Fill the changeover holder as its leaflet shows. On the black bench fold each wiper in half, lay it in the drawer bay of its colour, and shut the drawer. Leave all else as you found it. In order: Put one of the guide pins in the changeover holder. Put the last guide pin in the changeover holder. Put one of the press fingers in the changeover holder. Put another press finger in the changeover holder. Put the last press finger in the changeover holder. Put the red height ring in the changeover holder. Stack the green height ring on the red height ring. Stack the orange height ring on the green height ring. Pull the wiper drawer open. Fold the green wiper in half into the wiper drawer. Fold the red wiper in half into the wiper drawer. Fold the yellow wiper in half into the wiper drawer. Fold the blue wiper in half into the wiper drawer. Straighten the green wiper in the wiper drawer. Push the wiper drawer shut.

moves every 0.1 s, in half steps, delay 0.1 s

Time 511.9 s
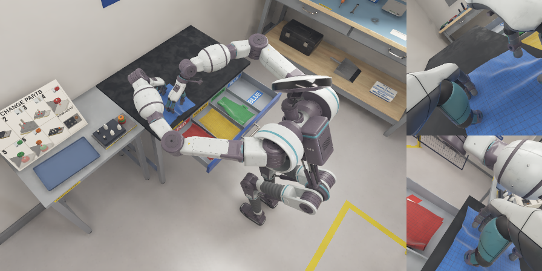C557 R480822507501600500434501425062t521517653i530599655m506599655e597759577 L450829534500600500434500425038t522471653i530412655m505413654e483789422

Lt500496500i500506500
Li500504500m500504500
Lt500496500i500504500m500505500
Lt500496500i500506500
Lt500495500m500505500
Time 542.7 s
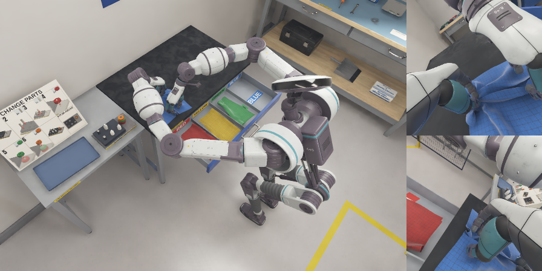C557 R478827506501600499434500425033t521531653i530585655m506585654e595764576 L451824531499600499435499424000t525443652i530425652m506439655e482788418

hold
hold
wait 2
R498500500502498500500t500498500i500501500m500501500
R498498498t500495500i500505500m500505500
R496498496t500492500i500507500m500509500
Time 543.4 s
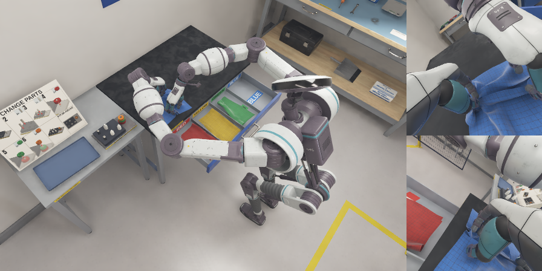C557 R478827506500600500435500424034t521531653i530585655m506585654e595764576 L451824531499600499435499424000t525443652i530425652m506439655e482789418

R496498496m500510500
R496500498t500496500m500504500
R498502498
R500506498m500498500
R500506498
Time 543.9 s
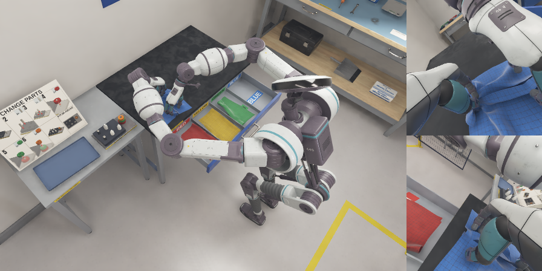C557 R477827505501600500435501424049t521524653i530592655m506594654e594764575 L451824531499600499435499424000t525443652i530425652m506439655e482789418

R500506500
R500504500
R500504500
R500504500
hold
